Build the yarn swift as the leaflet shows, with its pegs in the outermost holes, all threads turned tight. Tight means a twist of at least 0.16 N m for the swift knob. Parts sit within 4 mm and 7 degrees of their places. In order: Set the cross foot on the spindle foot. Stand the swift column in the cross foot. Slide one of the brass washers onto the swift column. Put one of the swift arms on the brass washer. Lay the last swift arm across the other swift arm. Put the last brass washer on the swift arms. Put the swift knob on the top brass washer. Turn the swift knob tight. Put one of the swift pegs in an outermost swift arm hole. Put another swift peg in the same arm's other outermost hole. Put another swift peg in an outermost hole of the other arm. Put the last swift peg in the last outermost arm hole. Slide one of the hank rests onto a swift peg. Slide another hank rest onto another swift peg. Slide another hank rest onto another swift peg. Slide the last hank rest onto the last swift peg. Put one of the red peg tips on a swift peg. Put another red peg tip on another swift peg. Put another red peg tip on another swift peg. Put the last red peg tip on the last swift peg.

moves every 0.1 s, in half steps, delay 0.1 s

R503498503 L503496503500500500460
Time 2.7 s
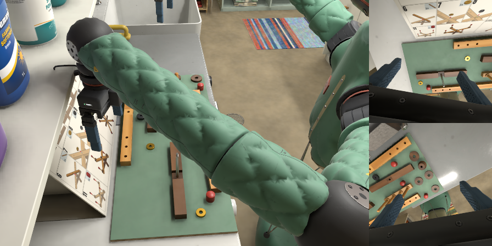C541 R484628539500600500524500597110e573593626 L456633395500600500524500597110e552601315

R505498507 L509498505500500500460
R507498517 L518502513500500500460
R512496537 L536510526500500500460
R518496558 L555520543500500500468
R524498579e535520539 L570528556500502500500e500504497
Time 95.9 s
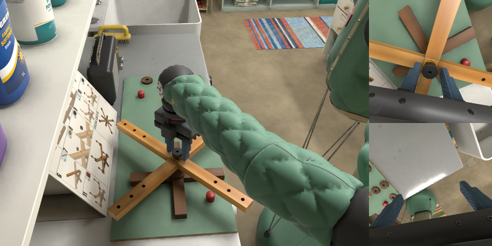C541 R499628597500600500524500597110e609569660 L495665408500600500585500447039e557586300

L502498501500390500500
L502498501500386500500e485498511
L503498500500388500500
L502494501500388500500
L504496501500388500500e486498509
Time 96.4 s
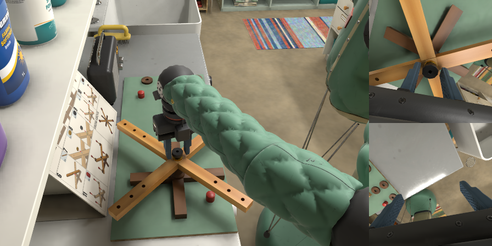C541 R499628597500600500524500597110e609570660 L495666408500600500590500543039e557586300

L504498501500386500500
L503498500500388500500e488494508
L502496501500390500500
L502496501500386500500
L502498501500386500500e488498505
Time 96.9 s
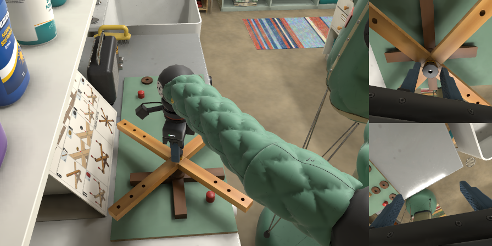C541 R499628597500600500524500597110e609569660 L495665408500600500512500599039e557586300

L503498500500386500500
L503496500500388500500
L504498501500388500500e490498505
L502496501500390500500
L502496501499386502500
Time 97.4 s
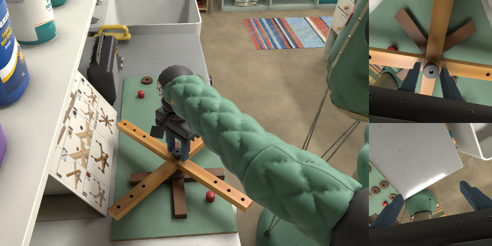C541 R499628597500600500524500597110e609568660 L495666408500600500422500563039e557586300

L503498500500386500500
L504498501500414500500e489498506
L502496501500460500500
hold
L503496500500500500461
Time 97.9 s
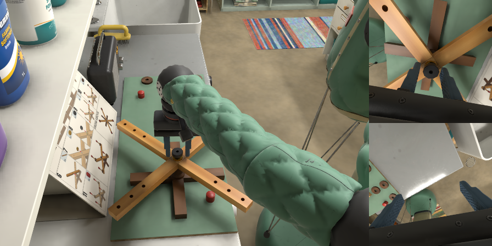C541 R499628597500600500524500597110e609569660 L495665408500600500400500498039e557586300

hold
hold
hold
hold
L502498501499528502500
L502500501499572502500
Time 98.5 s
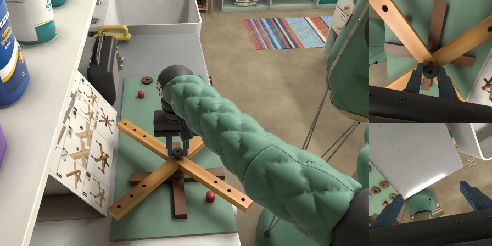C541 R499628597500600500524500597110e609569660 L495665408501600500400501500028e557586300

L502502501502602501500e489494506
L502504501502612501500
L502504501500614500500
L504504501500612500500
L504504501500612500500e488498508
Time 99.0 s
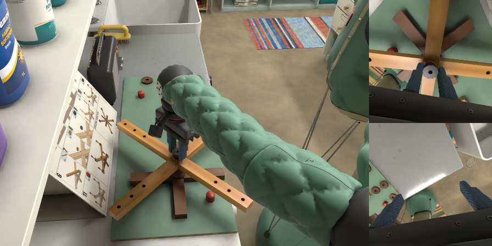C541 R499628597500600500524500597110e609569660 L495665408500600500439500579028e556586300

L504504501502614501500
L504504501500612500500
L504504501500612500500e486498509
L504504501500614500500
L504504501500614500500e488494508
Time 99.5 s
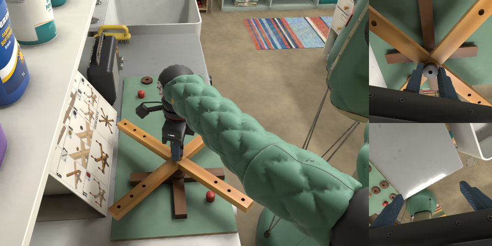C541 R499628597500600500524500597110e609569660 L495665408500600500525500597028e557586300

L503504500501614498500
L503504500501612498500
L504504501500616500500e488498508
L504504501500612500500
L504504501500614500500
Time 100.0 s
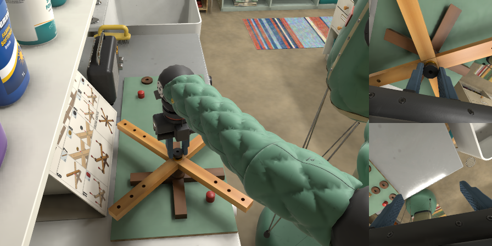C541 R499628597500600500524500597110e609569660 L495666408499600500598501520028e557586300

L504504501500612500500e486496509
L504504501500614500500
L503504500498614499500
L503504500498614499500e486496507
L504504501500614500500
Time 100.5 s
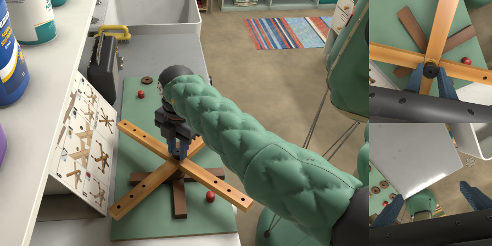C541 R499628597500600500524500597110e609569660 L495666408500600500570500428028e557586300

L504504501500614500500
L504504501500614500500e488498508
L503504500498614499500
L504504501498614499500
L504504501500614500500e488496508
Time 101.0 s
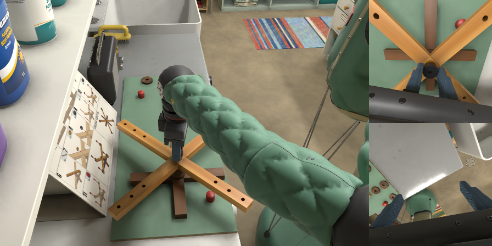C541 R499628597500600500524500597110e609569660 L495666408500600500476500403028e556585300

L504504501500614500500
L504504501500584500500
L504504501500540500500
hold
hold
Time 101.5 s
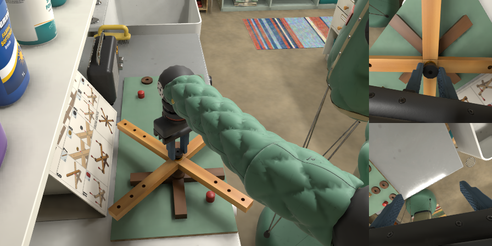C541 R499628597500600500524500597110e609568660 L495666408499600500420500440028e557585300

L502496501
hold
hold
hold
L503498500500500500511
hold
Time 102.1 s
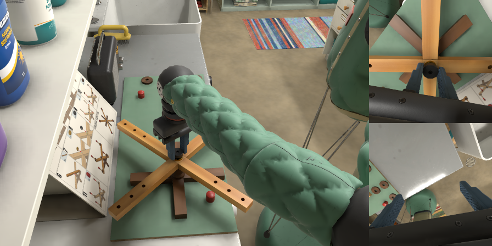C541 R499628597500600500524500597110e609568660 L495666408500600500420500440028e557585300

hold
hold
L503496503499496502500
L503498503500460500500
L503500503500418500500
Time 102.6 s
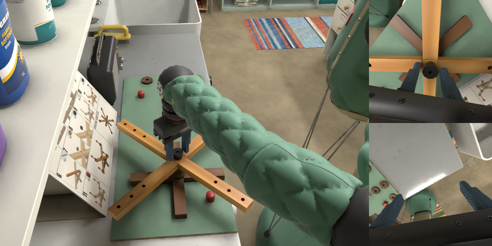C541 R499628597500600500524500597110e609568660 L495666408499600500422499437039e557585300

L503500500500394500500e486500509
L503496500500390500500
L503494500500386500500
L502494501500388500500e486498509
L503498503500388500500
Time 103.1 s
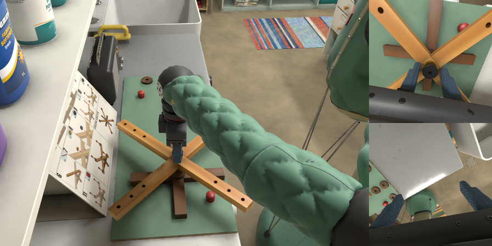C541 R499628597500600500524500597110e609568660 L495666408500600500506500400039e557586300

L502496501500388500500e488498508
L503496500500388500500
L503496500500386500500e488494508
L504498501500390500500
L502496501499388502500
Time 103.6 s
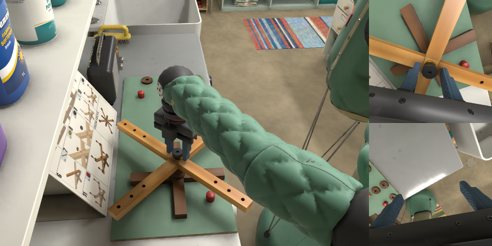C541 R499628597500600500524500597110e609569660 L495666408500600500588500452039e557586300

L502498501500388500500
L502498501500386500500e485498511
L503498500500388500500
L503496500500386500500
L504496501500386500500e486498509
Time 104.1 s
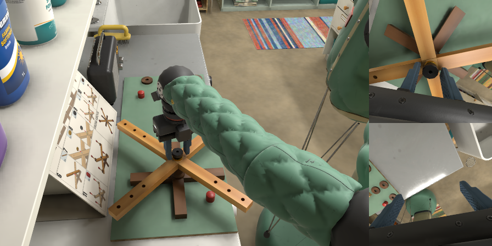C541 R499628597500600500524500597110e609569660 L495666408500600500587500549039e557586300

L503496503500390500500
L502496501500390500500
L502498501500390500500e488496505
L503498500500388500500
L503496500500386500500
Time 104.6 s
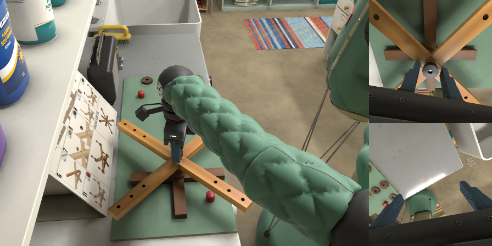C541 R499628597500600500524500597110e609569660 L495666408500600500506500600039e557587300

L503500500500386500500e490502505
L502496501500390500500
L502496501500388500500
L504498501500386500500e489494506
L503496500499388502500
